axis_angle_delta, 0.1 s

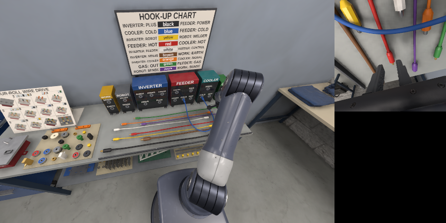R 500 -353 68, 3 -41 -91, 100 7 0, 28. Base. Head -8 48. Camera 19 141 718, 66 -9 -74, -14 -99 0

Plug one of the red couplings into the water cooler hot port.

position: 0.2 -1.3 -1.6; rotation: -0.01 0.03 -1.00 1.0
base: 0.0 0.0 0.0
